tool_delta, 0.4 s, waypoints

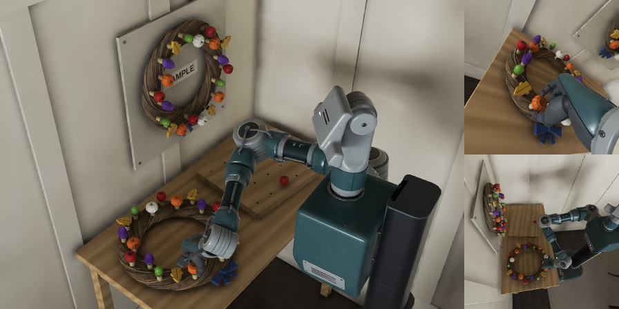R -101 1239 1044, -2 100 2, -58 -3 81, 21, tips 15 21 124, 15 71 126, 7 44 65, -10 42 58, -21 41 53. Base. Camera 1317, 0 62 78, 100 0 0

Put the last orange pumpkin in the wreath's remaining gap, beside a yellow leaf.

R500500501500500500505t500496500i501502500m500500500r501500500l501500500 B500500500
